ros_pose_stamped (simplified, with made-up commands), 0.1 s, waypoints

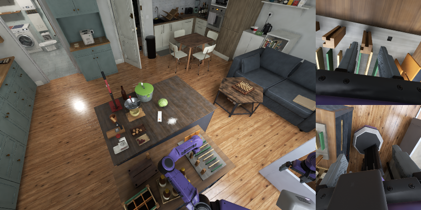R 402 -241 412, 0 0 -100, -35 -94 0, 94. L 477 331 148, 0 1 -100, 67 74 1, 42. Base. Camera -82 421 1315, 64 25 -73, 33 -94 -3
right_pose: {position: {x: 0.4020, y: -0.2412, z: 0.4120}, orientation: {x: -0.984, y: 0.176, z: 0.002, w: 0.000}}
right_gripper: {position: 0.0940}
left_pose: {position: {x: 0.4769, y: 0.3312, z: 0.1484}, orientation: {x: -0.360, y: -0.933, z: -0.004, w: 0.003}}
left_gripper: {position: 0.0424}
base: {forward: 0.0000, left: 0.0000, turn_left: 0.000}

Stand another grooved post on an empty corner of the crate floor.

right_pose: {position: {x: 0.4009, y: -0.2408, z: 0.4121}, orientation: {x: -0.984, y: 0.175, z: -0.001, w: 0.000}}
left_pose: {position: {x: 0.4796, y: 0.3245, z: 0.1465}, orientation: {x: -0.360, y: -0.933, z: -0.001, w: -0.001}}
base: {forward: 0.0001, left: 0.0000, turn_left: 0.000}
